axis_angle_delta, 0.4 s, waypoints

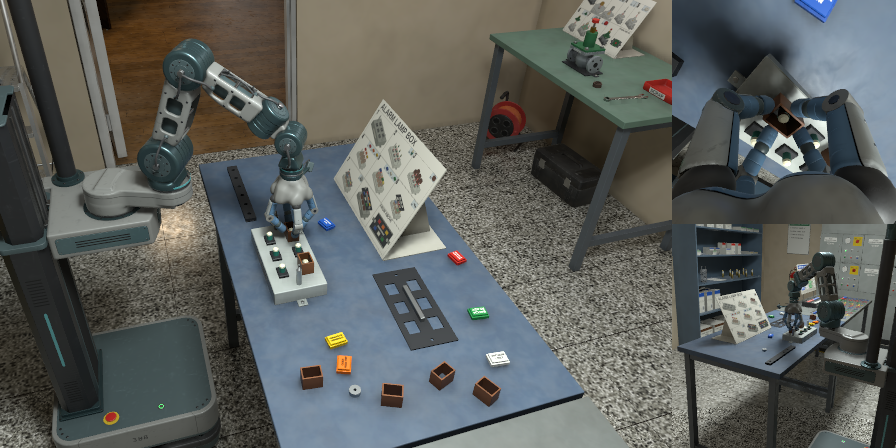R 506 -212 79, 0 0 -100, 1 -100 0, 40, tips 0 -29 157, 25 0 155, 0 30 157, -25 0 155. Base. Camera 190 -1453 1045, 27 75 -60, 95 -31 3

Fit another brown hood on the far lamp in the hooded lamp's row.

position: 0.0 0.0 0.2; rotation: 0.37 -0.90 0.22 0.1; gripper: 4.4; thumb: 0.0 -0.3 0.0; index: 0.4 0.0 0.0; middle: 0.0 0.3 0.0; ring: -0.4 0.0 0.0
